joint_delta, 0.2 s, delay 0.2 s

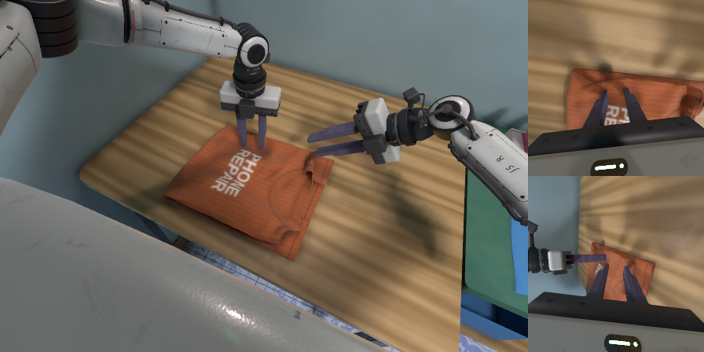R joints 62 17 -67 64 -77 57 -150, 560 78 874, 2 79 -61, -1 -61 -79, 34. L joints 96 34 -120 76 102 -66 51, 546 246 824, 0 1 -100, 22 -97 0, 36. Torso joints 355. Base. Head 24 54. Camera 135 29 1314, 53 24 -81, 41 -91 0

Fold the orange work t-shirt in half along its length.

R523529509538508524530500 L495499499497500502497501 B500500500
